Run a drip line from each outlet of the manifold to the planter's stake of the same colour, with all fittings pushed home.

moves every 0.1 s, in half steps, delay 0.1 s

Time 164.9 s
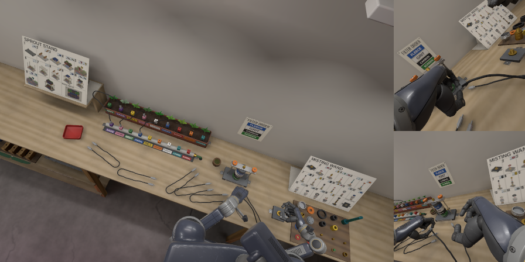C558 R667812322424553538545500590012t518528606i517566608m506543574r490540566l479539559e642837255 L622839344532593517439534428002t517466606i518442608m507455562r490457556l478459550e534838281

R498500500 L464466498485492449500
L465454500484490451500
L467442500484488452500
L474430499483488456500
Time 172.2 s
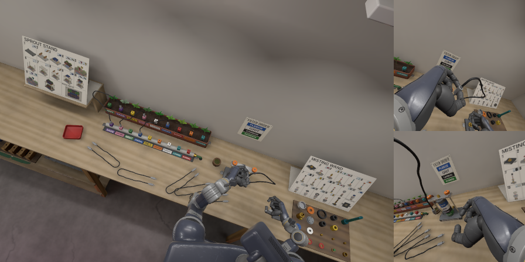C558 R649818332426554541550502587016t517525606i517569608m506543574r490540566l479539559e630837243 L607760345592539497497500400002t517466606i518443608m507455562r490457556l478459550e554818326

R456498545489530506500
R451500550492532509500 Lt501493498
R449502548496534511500
R450508544500534514500
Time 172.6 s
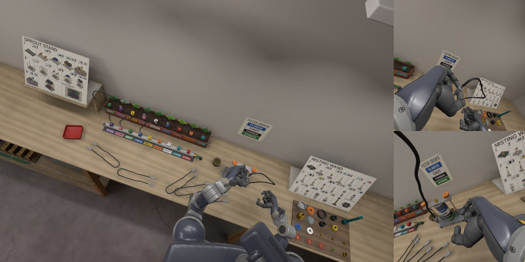C558 R640819342433553552566511575018t517524606i517570608m506543574r490540566l479539559e630837240 L607760346592539497497500400002t517466606i518443608m507455562r490457556l478459550e554818326

R450516540505534517500
R454524532509534516500
R457526527514530515500
R461522528514524513500
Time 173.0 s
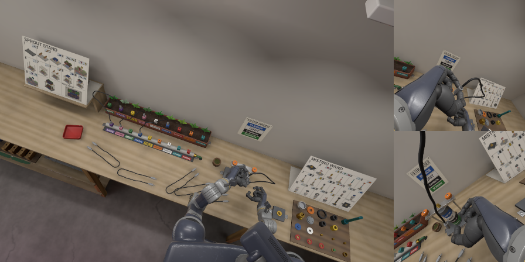C558 R629823352443541572582517555018t517524606i517570608m506543574r490540566l479539559e630835231 L607760345592539497497500400003t517466607i518443608m507455562r490457556l478459550e554818326

R462516530513520508500
R470508529509512506500
R479504525
R492500513
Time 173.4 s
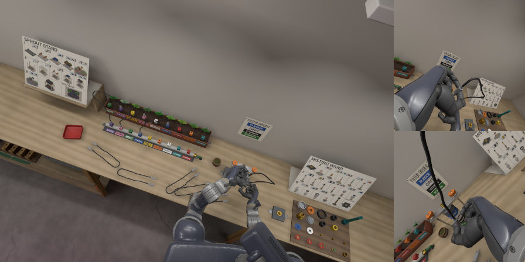C558 R623825358448533579586517549018t517524606i517570608m506543574r490540566l479539559e632836233 L607760346592539497497500400003t517466607i518443608m507455562r490457556l478459550e554818326

R498500502500502500500
hold
hold
hold
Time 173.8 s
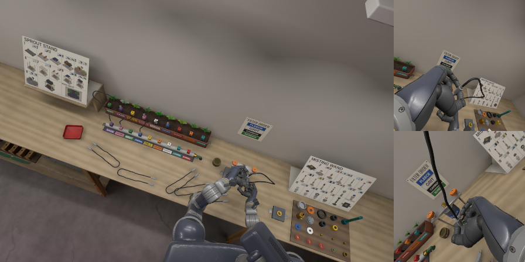C558 R622825360449533579586517548018t517524606i517570608m506543574r490540566l479539559e633836235 L607760345592539497497500400003t517466607i518443608m507455562r490457556l478459550e554818326

hold
R502498498
R502498498
hold
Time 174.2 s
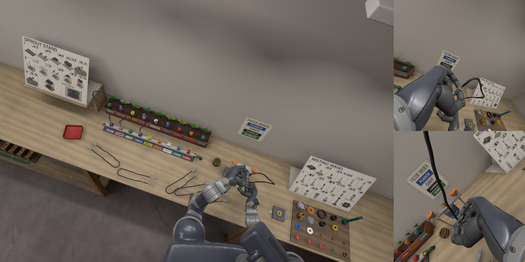C558 R622825360449533579586517548018t517524606i517570608m506543574r490540566l479539559e633836235 L607760346592539497497500400003t517466607i518443608m507455562r490457556l478459550e554818326

hold
R493502503502498500500t501505500i501495500 Lt501493497i502508495
R488506508504498499500
R491504506i500495500
R498500502502500500500i500495500
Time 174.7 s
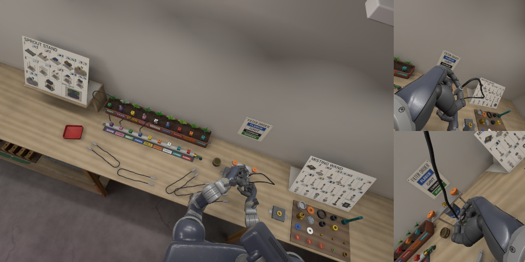C558 R621826361449532579586516549012t517528606i518567608m506543574r490540566l479539559e633836235 L607760345592539497497500400003t517466607i519443608m507455562r490457556l478459550e554818326

Rt500501500i500495500
Rt500502500i501495500
Rt500503500i501495500
Rt500504500i501495500
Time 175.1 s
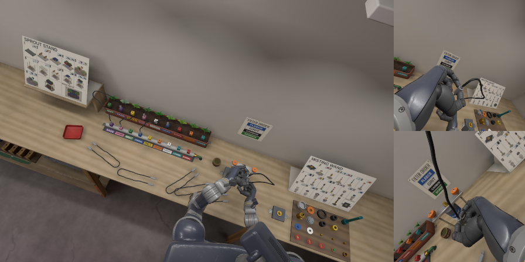C558 R621826361448532580586516549006t518531606i518560608m506543574r490540566l479539559e633836235 L607760345592539497497500400003t517466607i519443608m507455562r490457556l478459550e554818326

Ri500495500
Rt500502499i500497498
Rt501508496i502491494m500500498r500500497l500500498
Rt502514492i503486490m500500497
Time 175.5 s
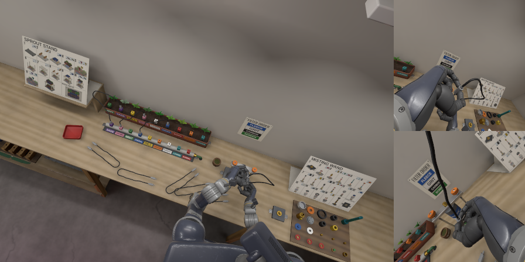C558 R621826361448532580586516549003t517532607i518557609m506543574r490540566l479539559e633836235 L607760346592539497497500400003t517466607i519443608m507455562r490457556l478459550e554818326

Rt502515491i503485490m500500497r500500497l501500497
Rt502516492i503484490m500500497r500500497
Rm500500497r500500497l501501498 B500503500
Rm500500497r500500497l500500498 B500510500
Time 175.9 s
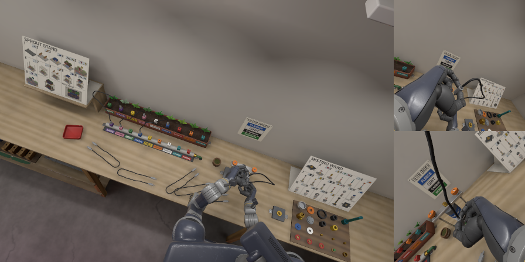C558 R621826361448532580586516549001t518534605i518557608m506543569r490540562l479539556e633836235 L607760346592539497497500400003t517466607i519443608m507455562r490457556l478459550e554818326

Rm500500497r500500497l500500498 B500520500
B500531500
Rm500500497r500501497l500501498 B500540500
B499548500
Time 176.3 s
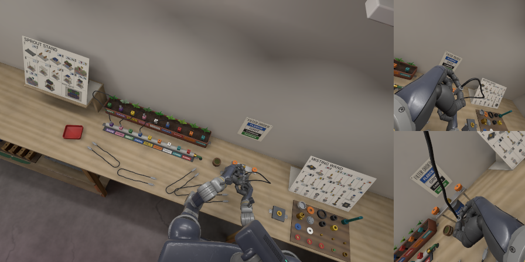C558 R614826363448531580586516549001t518534605i518557608m506543566r490540559l479540554e625836238 L601760347592539497497500400003t517466607i519443608m507455562r490457556l478459550e546818328

B499554500
Rm500501499r500501499l500501499 B500559500
B500563500
B500565500
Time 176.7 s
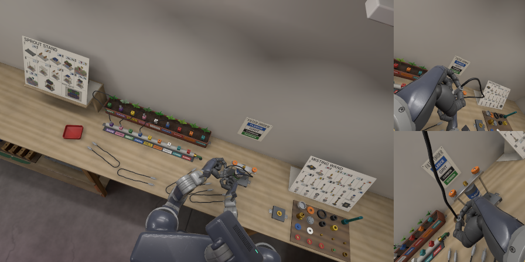C558 R591826370448532580586516549001t518534605i518557608m506544564r490541557l478541552e603836244 L577760354592539497497500400003t517466607i519443608m507455562r490457556l478459550e524818335

Ri504483489m500501499r500501499 B499567500
B499567500
B499565500
B500561500
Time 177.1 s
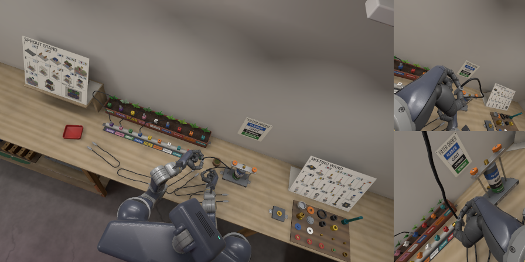C558 R562826378449532580586516549002t518534605i518557608m506545563r490542556l478542551e574836252 L548760363592539497497500400003t517466607i519443608m507455562r490457556l478459550e495818343

B500557500
B500551500
B500544500
B500536500
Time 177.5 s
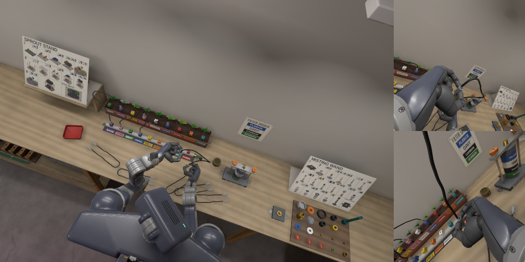C558 R535826386449532580586516549002t518534605i518557608m506545563r490542556l478542551e545836261 L521760371592539497497500400003t517466607i519443608m507455562r490457556l478459550e466818351

B500527500
B500517500
B500508500
hold
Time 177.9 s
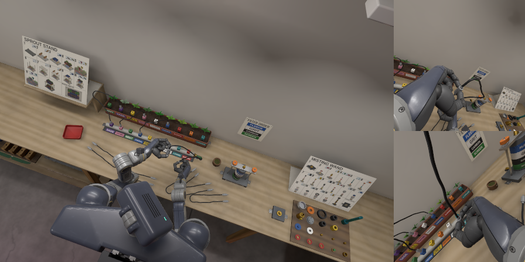C558 R524826389449532580586516549002t518534605i518557608m506545563r490542556l478542551e537836263 L511760374592539497497500400003t517466607i519443608m507455562r490457556l478459550e458818354

Lt502493497
hold
hold
hold
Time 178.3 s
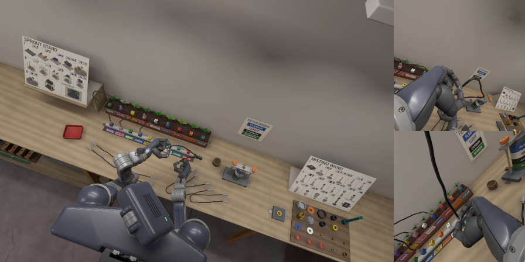C558 R525826389448532580586516549002t518534605i518557608m506545563r490542556l478542551e537836263 L512760373592539497497500400003t518466606i519443607m507455562r490457556l478459550e459818354

hold
hold
hold
hold
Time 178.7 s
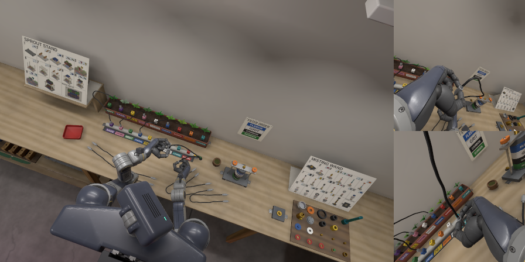C558 R525826389448532580586516549002t518534605i518557608m506545563r490542556l478542551e537836263 L511760373592539497497500400003t518466606i519443607m507455562r490457556l478459550e458818354

R501500504 L499510506502498498500
R504502511502498498500 L497524516503496496500
R508504522 L494544532503492492500
R511504530503496496500 L494562546506490491500
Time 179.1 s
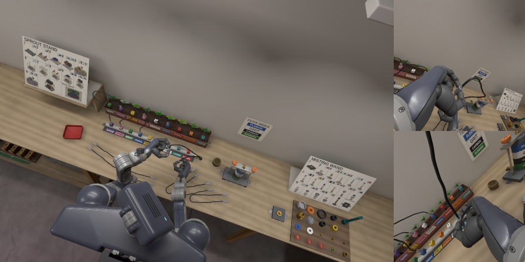C558 R526827391448531579585515550002t518534605i518557608m506545563r490542556l478542551e538837266 L511764376593537500499502400003t518466606i519443607m507455562r490457556l478459550e454826345

R513506539503496494500 L496574556506488491500t501492496
R518510546503496494500 L497578562506488491500
R519510552501498494500 L498582567505486493500t501490495i501510494
R521508554501498494500 L500586569505486493500t501489495i501511493
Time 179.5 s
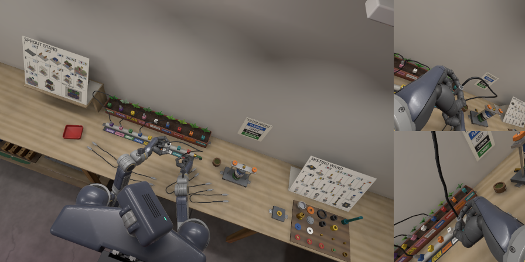C558 R529829401447532578584511553002t518534605i518557608m506545563r490542556l478542551e542838275 L511780390595531509508505400002t518466606i519443607m507455562r490457556l478459550e445836323

R521504556501500492500 L500586571507486495500t502487494i502513493
R520500558499502492500 L498584571505486495500t502485493i503514492
R518498560497502493500 L497582573505486495500t502484491i503515490
R518496560497502493500 L497582575505486497500
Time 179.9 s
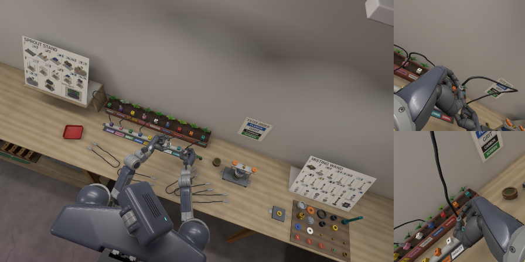C558 R534830414449535578585507552002t518534605i518557608m506545563r490542556l478542551e548837288 L511800406594527519518508402002t519466606i519443608m507455562r490457556l478459550e441837314

R518494558499504492500 L493584574503484496500
R518494558499506492500 L491584574503482496500
R516492558497506491500t501513494i502489494r499501500l500500499 L485580573502480498500
R516492560497506493500 L480576568500478500500
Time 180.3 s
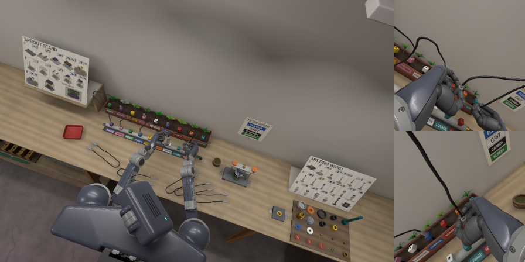C558 R538829428453539579587502550000t518539604i520550605m506545562r490542556l478542551e551833302 L509819424592524531530510405002t519466606i520443608m507455562r490457556l478459550e442837315

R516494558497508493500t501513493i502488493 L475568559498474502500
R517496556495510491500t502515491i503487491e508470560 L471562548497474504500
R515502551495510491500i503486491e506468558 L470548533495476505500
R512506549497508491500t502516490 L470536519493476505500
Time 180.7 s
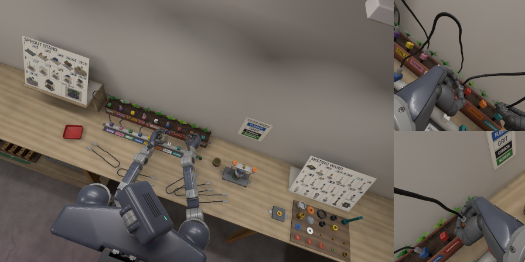C558 R542829441461544581590498544000t518540605i520550606m506545562r490543556l478542551e553826315 L503834437584527547546509412002t519466606i520443608m507455562r490457556l478459550e446837317

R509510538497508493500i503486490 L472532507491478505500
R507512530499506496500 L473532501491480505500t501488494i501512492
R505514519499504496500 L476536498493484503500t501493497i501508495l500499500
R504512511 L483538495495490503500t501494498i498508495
